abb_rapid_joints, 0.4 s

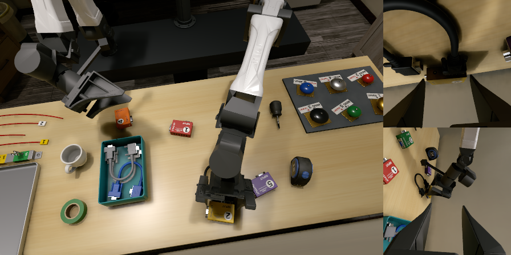R joints -11 0 147 -34 30 85, 401 -195 199, 62 76 -19, 32 -2 95, 51. L joints 28 72 35 28 98 8, 657 6 29, 69 -20 -70, 28 96 0, 75. Camera 746 -53 609, -48 2 -87, 14 99 -6
T_ROB_R: MoveAbsJ [-11.3,0.4,147.0,-34.4,29.8,85.0], vmax, fine, tool0;
T_ROB_R: g_MoveTo 50.8;
T_ROB_L: MoveAbsJ [27.7,71.8,34.7,28.2,98.1,7.9], vmax, fine, tool0;
T_ROB_L: g_MoveTo 75.0;

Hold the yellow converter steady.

T_ROB_L: MoveAbsJ [27.7,72.3,34.7,26.6,98.1,7.9], vmax, fine, tool0;
